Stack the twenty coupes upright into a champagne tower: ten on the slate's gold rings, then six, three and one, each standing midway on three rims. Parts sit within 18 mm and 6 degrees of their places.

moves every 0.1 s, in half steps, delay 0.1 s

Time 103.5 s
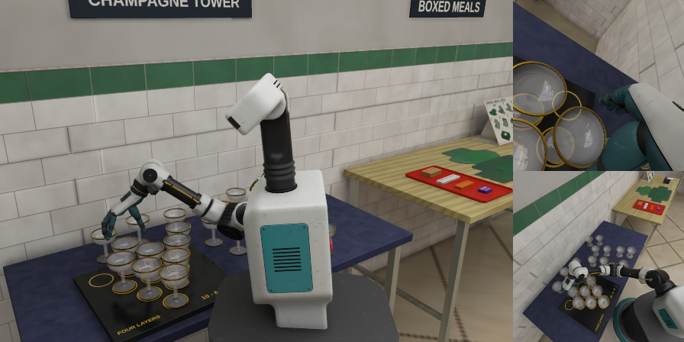C519 R394667578500600500407500462096t515489623i521605625m504606626r487605622l472604603e485654570

R491492601500524500500
R490498602502526501500
R490502602502524501500
R491504601502524501500
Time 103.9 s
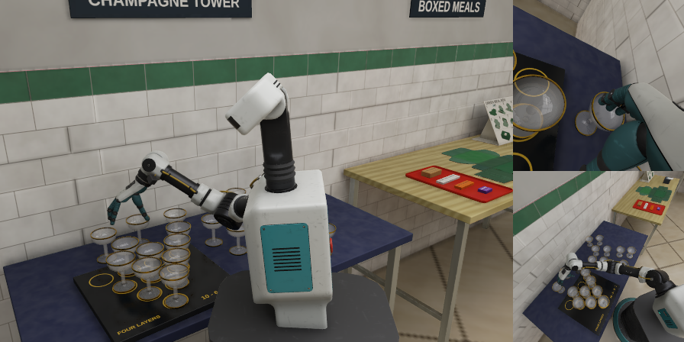C519 R392667600500600499402500479096t515490623i521605624m504605626r487605622l472603603e481647573

R493508589503522500500
R492510581503520500500
R494512562502516501500
R496510546502512501500
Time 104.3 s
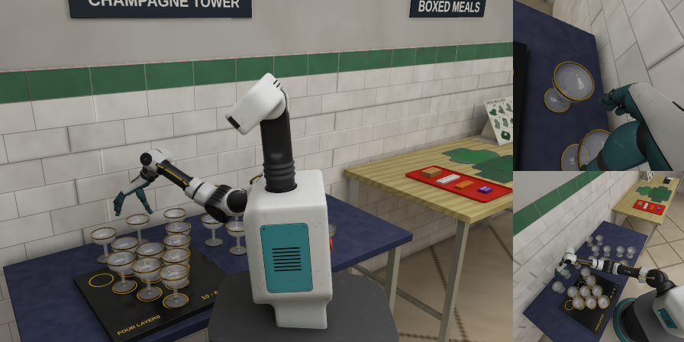C519 R390669618500600499400500494096t515490623i521605624m504605626r487605622l472603603e474641573

R500506523
hold
hold
hold
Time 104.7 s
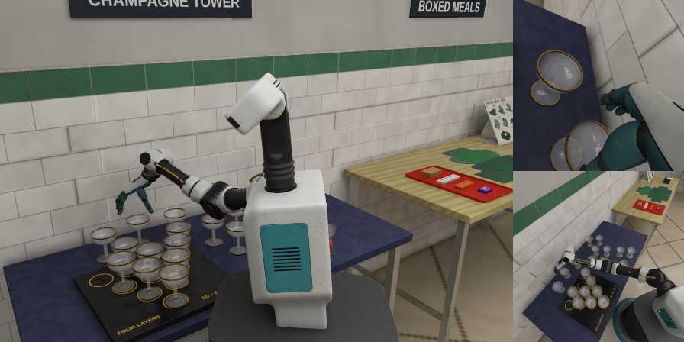C519 R390671621500600500400500496096t515490623i521605624m504605626r487605622l472603603e473639572

hold
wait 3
R502508510500504500500
R500522523500508500500
R499536520
